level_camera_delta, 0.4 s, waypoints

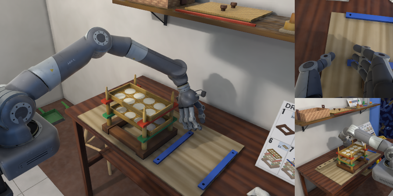R 258 715 945, 40 85 -35, -65 0 -76, 52, tips 0 -39 176, 30 36 178, 0 36 178, -30 36 178. Camera 786, 1 52 85, 100 -2 0

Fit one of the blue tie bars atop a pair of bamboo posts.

R501518499500500500501t500500500i500501500m500501500r500501500
